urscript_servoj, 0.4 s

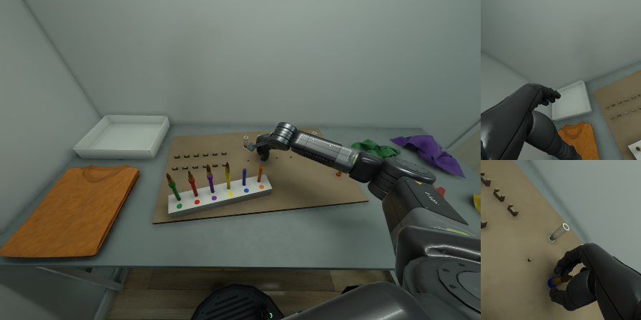R joints 59 50 -66 93 39 -62 44, 578 -285 842, 5 -9 -100, 100 3 5, 25, tips 15 27 125, 24 66 125, 6 66 125, -10 40 66, -22 39 60. L joints 121 17 -52 59 63 -115 33, 524 152 1371, 0 0 -100, -100 0 0, 96, tips 15 12 123, 21 -106 124, 4 -106 125, -13 -107 122, -28 -104 102. Torso joints 284. Base. Head -17 44. Camera 95 -25 1375, 66 -21 -72, -29 -96 1
servoj([1.0360, 0.8681, -1.1449, 1.6272, 0.6738, -1.0748, 0.7718]) # right
rq_move(190) # right
set_thumb([0.015, 0.027, 0.125]) # right
set_index([0.024, 0.066, 0.125]) # right
set_middle([0.006, 0.066, 0.125]) # right
set_ring([-0.010, 0.040, 0.066]) # right
set_little([-0.022, 0.039, 0.060]) # right
servoj([2.1164, 0.3009, -0.9066, 1.0348, 1.0976, -2.0097, 0.5801]) # left
rq_move(0) # left
set_thumb([0.015, 0.012, 0.123]) # left
set_index([0.021, -0.106, 0.124]) # left
set_middle([0.004, -0.106, 0.125]) # left
set_ring([-0.013, -0.107, 0.122]) # left
set_little([-0.028, -0.104, 0.102]) # left
set_torso([0.284])
set_base([0.000, 0.000, 0.0000])
set_head([-0.2983, 0.7629])

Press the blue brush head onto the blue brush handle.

servoj([1.0299, 0.8676, -1.1456, 1.6243, 0.6677, -1.0678, 0.7745]) # right
rq_move(201) # right
set_thumb([0.015, 0.031, 0.125]) # right
set_index([0.024, 0.063, 0.125]) # right
set_middle([0.006, 0.064, 0.125]) # right
set_ring([-0.010, 0.040, 0.065]) # right
set_base([0.000, 0.000, 0.0002])
